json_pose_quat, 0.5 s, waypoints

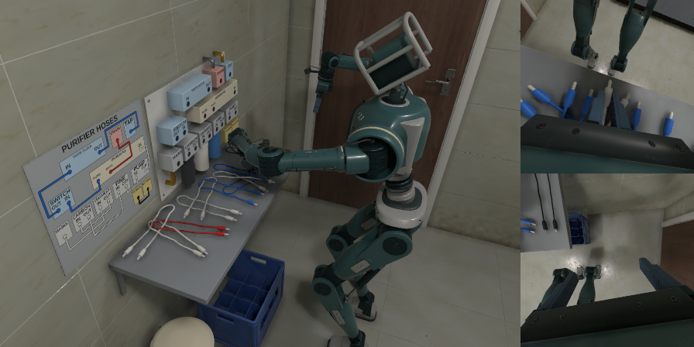R 360 -316 1048, 17 2 -99, 15 -99 1, 110. L 446 94 875, -55 -7 -83, -12 99 -1, 13. Base. Camera -12 1299 1763, 31 -77 -56, -93 -38 1
{"right": {"position": [0.360, -0.316, 1.048], "rotation": [0.003, -0.993, -0.075, -0.086], "gripper": 0.110}, "left": {"position": [0.446, 0.094, 0.875], "rotation": [0.291, 0.056, -0.955, 0.020], "gripper": 0.013}, "base": [0.000, 0.000, 0.000]}

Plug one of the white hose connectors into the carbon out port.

{"right": {"position": [0.361, -0.316, 1.048]}, "left": {"position": [0.446, 0.094, 0.887], "rotation": [0.292, 0.056, -0.955, 0.019], "gripper": 0.000}}
